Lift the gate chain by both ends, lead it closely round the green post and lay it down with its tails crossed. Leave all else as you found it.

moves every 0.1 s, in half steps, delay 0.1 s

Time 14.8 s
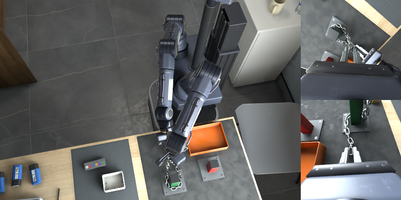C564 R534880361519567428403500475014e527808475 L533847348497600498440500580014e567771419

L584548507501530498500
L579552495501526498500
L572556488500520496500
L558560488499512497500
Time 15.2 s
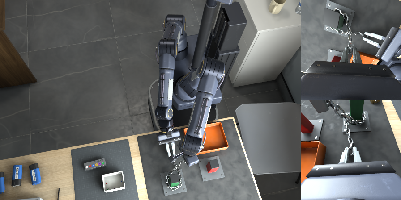C564 R534881361519567428403500475014e527808475 L550858350498600499460500592014e569771421

L545560489
L536558493499502497500
L527556493
L522558494
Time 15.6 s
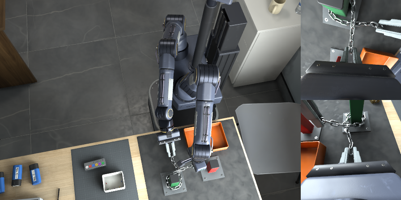C564 R534880361519567428403500475014e527808475 L560871347499600499466500594014e563772415

L514548496
L507532500
L503514502
hold
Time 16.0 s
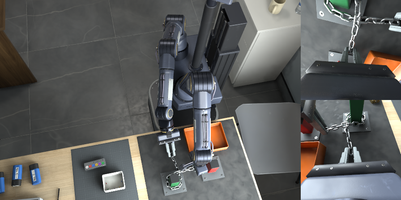C564 R534881361519567428403500475014e527808475 L563882346500600499466501594014e559775409

hold
hold
R501498503502500501524 L502498504501500498524
hold
hold
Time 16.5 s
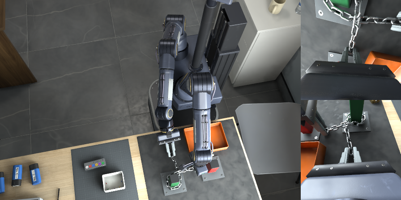C564 R534880361519567428403500475014e527808475 L563882346500600499466501594014e559776409

hold
hold
hold
R501496503 L499496502
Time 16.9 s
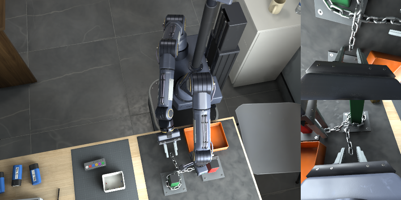C564 R534880361519567429403500474038e528808475 L564882346501600500466501594038e559776409

R499484506 L499486502
R497470512 L501470503
R496446528 L501446503
R493430540 L502424501
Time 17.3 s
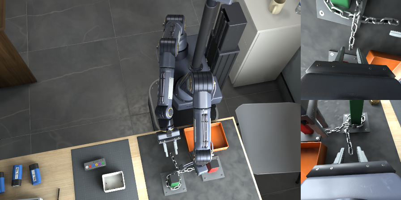C564 R534877362519567429403500475038e528806476 L563880346501600500466501594038e560775410

R488422553 L502410501
R484428563 L501408503
R483436569 L500412504
R484448567 L501422503
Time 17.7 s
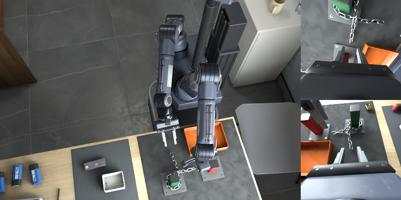C564 R531863372519567428403500475038e526793487 L563862346501600499466501594038e566771418

R486460556 L500438500
R491478539 L499460502
R498492520500498500500 L501482503
L502492501
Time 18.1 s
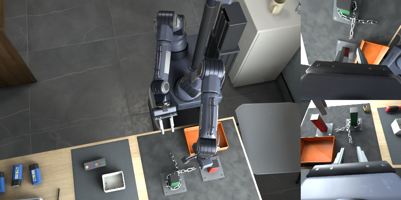C564 R528854383519567428403500475038e524784497 L563849346501600500466501594038e569770422

hold
hold
R501498503
hold
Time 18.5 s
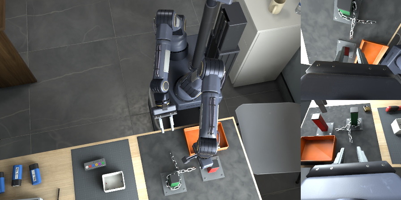C564 R528854384519567428403500474038e524783498 L563849346501600500466501594038e569770422

hold
hold
hold
hold
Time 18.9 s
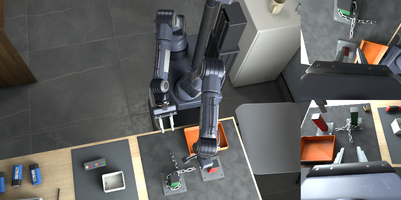C564 R528854384519567428403500474038e524783498 L563849346501600500466501594038e569770422

hold
hold
hold
hold
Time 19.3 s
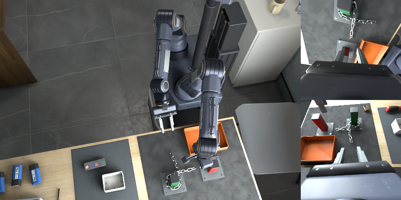C564 R528854384519567428403500474038e524783498 L563849346501600500466501594038e569770422

done
